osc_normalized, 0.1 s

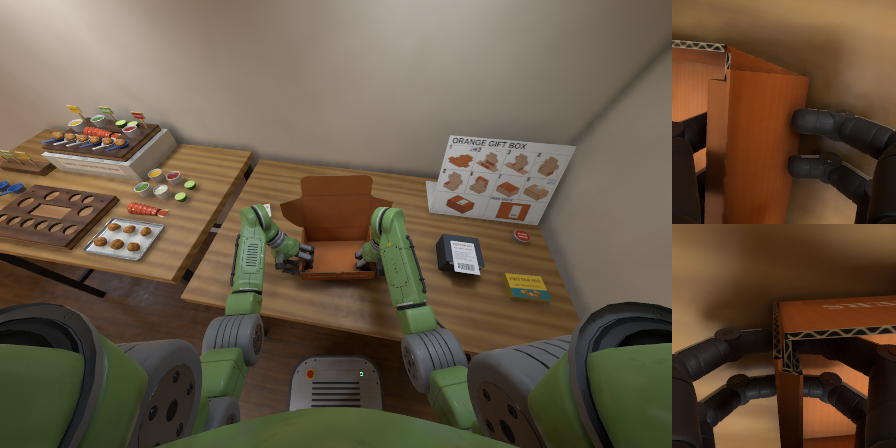R 433 -124 873, -3 6 -100, 0 100 6, 6, tips 19 -12 127, 18 10 126, -18 10 127, -18 -11 127. L 432 105 873, -19 -49 -85, -13 87 -47, 10, tips 18 12 124, 18 -14 125, -18 -15 125, -18 11 121. Base. Head 0 54. Camera 99 -2 1595, 58 0 -81, 0 -100 0

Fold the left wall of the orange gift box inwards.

[0.000, 0.000, 0.000, 0.000, 0.000, 0.000, 1.00, 0.000, 0.000, 0.000, 0.000, 0.000, 0.000, 0.000, 0.000, 0.000, 0.000, 0.000, 0.000, 0.002, -0.004, -0.009, 0.000, 0.000, 0.000, 1.00, -0.001, 0.015, 0.008, 0.000, -0.019, 0.014, 0.000, -0.021, 0.015, 0.000, 0.017, 0.015, 0.000, 0.000, 0.000, 0.000, 0.000]
